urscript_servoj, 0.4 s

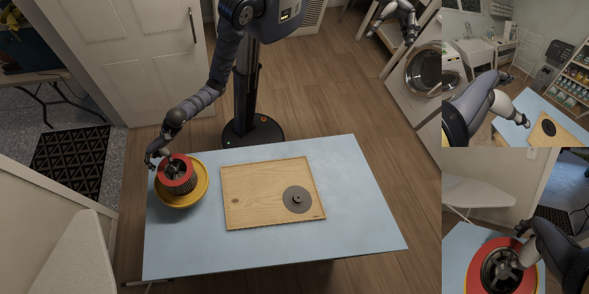R joints -3 17 67 101 -8 -76 70, 224 -740 1059, 43 -24 -87, -56 -83 -5, 55, tips 11 8 124, 23 78 125, 6 78 125, -10 41 66, -21 39 59. L joints 77 45 -59 140 43 -91 126, 479 72 1380, 39 -65 -65, -88 -47 -5, 96, tips 15 12 123, 21 -106 124, 4 -106 125, -13 -107 122, -28 -104 102. Torso joints 920. Base. Camera 702 -729 1863, -43 25 -87, 60 80 -6
servoj([-0.0558, 0.3023, 1.1656, 1.7650, -0.1373, -1.3236, 1.2141]) # right
rq_move(109) # right
set_thumb([0.011, 0.008, 0.124]) # right
set_index([0.023, 0.078, 0.125]) # right
set_middle([0.006, 0.078, 0.125]) # right
set_ring([-0.010, 0.041, 0.066]) # right
set_little([-0.021, 0.039, 0.059]) # right
servoj([1.3480, 0.7918, -1.0259, 2.4449, 0.7452, -1.5833, 2.2022]) # left
rq_move(0) # left
set_thumb([0.015, 0.012, 0.123]) # left
set_index([0.021, -0.106, 0.124]) # left
set_middle([0.004, -0.106, 0.125]) # left
set_ring([-0.013, -0.107, 0.122]) # left
set_little([-0.028, -0.104, 0.102]) # left
set_torso([0.920])
set_base([0.000, 0.000, 0.0000])

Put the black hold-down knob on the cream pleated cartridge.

servoj([-0.0940, 0.2692, 1.0096, 1.9105, -0.1024, -1.3706, 1.1150]) # right
rq_move(131) # right
set_thumb([0.015, 0.016, 0.124]) # right
set_middle([0.007, 0.078, 0.125]) # right
set_ring([-0.010, 0.041, 0.065]) # right
servoj([1.3458, 0.7927, -1.0272, 2.4449, 0.7426, -1.5813, 2.2021]) # left
set_base([0.000, 0.000, 0.0003])
